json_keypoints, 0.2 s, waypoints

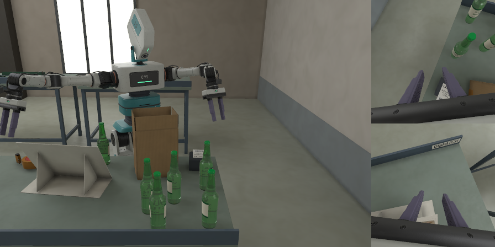R 391 -807 1074, 22 -32 -92, -83 -56 0, 50. L 688 207 1075, 39 0 -92, 0 -100 0, 50. Base. Camera 1900 -737 1592, -81 49 -34, 51 86 1
{"right": {"points": [364.3, -768.7, 1184.7, 420.1, -787.3, 1074.3, 361.9, -827.1, 1074.1]}, "left": {"points": [641.0, 207.0, 1185.2, 688.1, 171.8, 1074.9, 687.9, 241.7, 1074.7]}, "base": [0.0, 0.0, 0.000]}

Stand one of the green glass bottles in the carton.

{"right": {"points": [364.8, -767.7, 1185.4, 420.7, -786.5, 1075.1, 362.6, -826.3, 1074.9]}, "left": {"points": [641.0, 207.0, 1185.2, 687.9, 171.8, 1074.9, 687.7, 241.7, 1074.6]}, "base": [0.0, 0.0, 0.120]}
